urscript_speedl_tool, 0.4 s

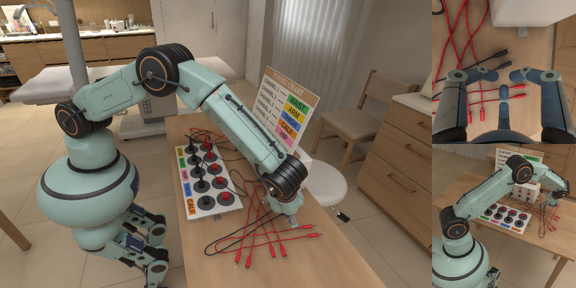R 202 563 447, 24 90 36, 93 -11 -35, 21, tips 0 -19 133, 16 9 133, -16 9 132. Base. Camera 612, -1 57 82, 100 2 0

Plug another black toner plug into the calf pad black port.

speedl(in_tool([0.022, 0.001, 0.037, 0.03, 0.01, -0.06]), a=5)
rq_move(217)
set_thumb([0.000, 0.000, 0.000])
set_index([0.000, 0.000, 0.000])
set_middle([0.000, 0.000, 0.000])
set_base([0.000, 0.000, 0.000])
